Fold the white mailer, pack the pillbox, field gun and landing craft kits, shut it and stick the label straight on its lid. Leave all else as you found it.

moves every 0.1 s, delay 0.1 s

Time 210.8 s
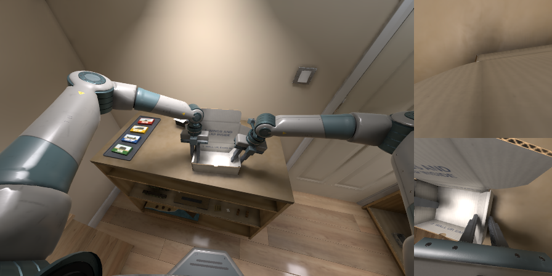C545 R537646354481598511598520492032e628559311 L485653359498598479600500491015e417548344

R507503500500502485486
R508499499500500494500
R508498499500500498490
R507498499500500499490
R506498499500500499490 L499507498501500500500
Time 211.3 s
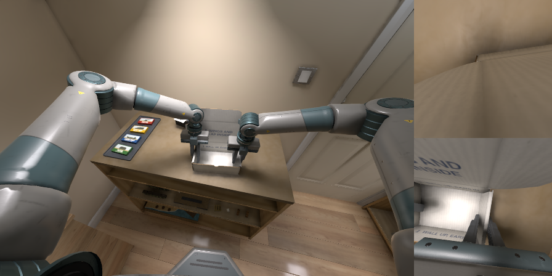C545 R539647354499599510599502490022e616555319 L486653359498598479600500491015e417548343

R504499499500499499490 L498508498507500500500
R503500499500499498491 L498508498513500500500
R502503499500500498491 L498509498518500499500
R502508499500500499492 L498508499520500499500
R501512499500500499493 L498507499521500499500
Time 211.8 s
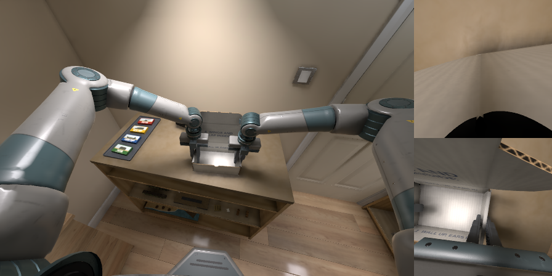C545 R539647354499599511599502490014e616555319 L485654359500600498600500491015e414544343

R501516499 L498506498519500499500
L498506498513500499500
hold
R499511500
hold
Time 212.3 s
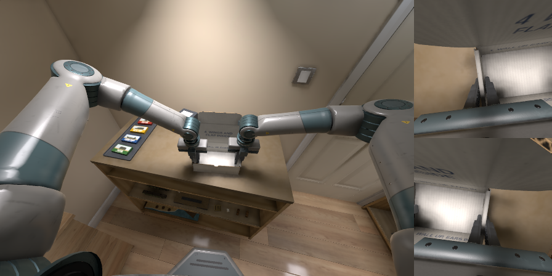C545 R540650354501599511600500490010e615556320 L486653359502599516600499491015e413541342

hold
L498507499
hold
hold
R500500500500500500500
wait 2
